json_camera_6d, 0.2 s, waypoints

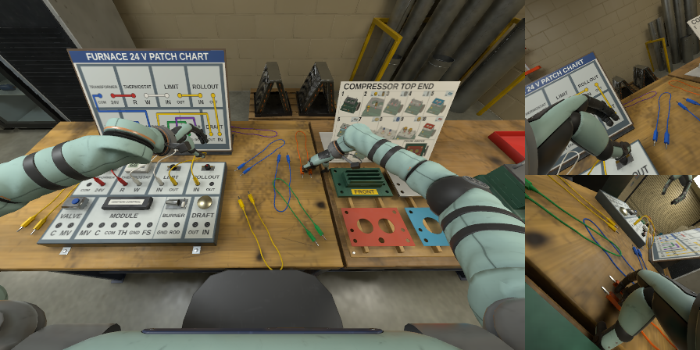R 207 -10 705, 0 58 81, -100 -1 1, 35, tips 13 7 94, 13 72 95, 5 37 63. L -173 -80 506, 35 39 85, 6 90 -44, 37, tips 13 -15 104, 20 -64 105, 5 -64 105. Base. Head 0 49. Camera 571, 0 -58 -81
{"right": {"position": [0.207, -0.010, 0.705], "rotation": [-0.016, 0.812, -0.583, -1.000, -0.012, 0.010], "gripper": 0.035, "thumb": [0.013, 0.007, 0.094], "index": [0.013, 0.072, 0.095], "middle": [0.005, 0.037, 0.063]}, "left": {"position": [-0.173, -0.080, 0.506], "rotation": [0.934, -0.207, -0.292, 0.063, 0.898, -0.436], "gripper": 0.037, "thumb": [0.013, -0.015, 0.104], "index": [0.020, -0.064, 0.105], "middle": [0.005, -0.064, 0.105]}, "base": [0.000, 0.000, 0.000], "head": [0.000, 0.851]}

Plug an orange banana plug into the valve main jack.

{"right": {"position": [0.207, -0.007, 0.709], "rotation": [-0.017, 0.813, -0.582, -1.000, -0.012, 0.012], "gripper": 0.031, "thumb": [0.013, 0.011, 0.094], "index": [0.014, 0.068, 0.095], "middle": [0.005, 0.037, 0.061]}, "left": {"position": [-0.173, -0.079, 0.506], "rotation": [0.934, -0.207, -0.292, 0.063, 0.898, -0.436], "gripper": 0.037, "thumb": [0.013, -0.014, 0.104], "index": [0.020, -0.063, 0.105], "middle": [0.006, -0.064, 0.105]}, "base": [0.000, 0.000, 0.000], "head": [0.001, 0.849]}
